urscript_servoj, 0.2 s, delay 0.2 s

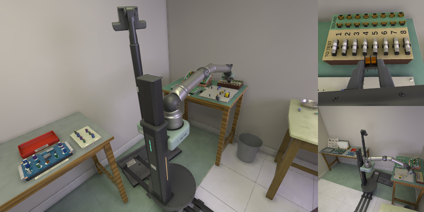R joints 2 70 -19 34 36 36 153, 918 -78 85, 70 4 -71, 6 -100 0, 23. Torso joints 465. Base. Camera -602 -510 607, 63 61 -47, 66 -75 -8
servoj([0.0300, 1.2131, -0.3263, 0.5900, 0.6358, 0.6350, 2.6753])
rq_move(202)
set_torso([0.465])
set_base([0.000, 0.000, 0.0000])

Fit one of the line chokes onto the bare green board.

servoj([0.1910, 0.9740, 0.0355, 1.0233, 0.7363, 0.6146, 2.0104])
rq_move(254)
set_base([0.000, 0.000, 0.0002])
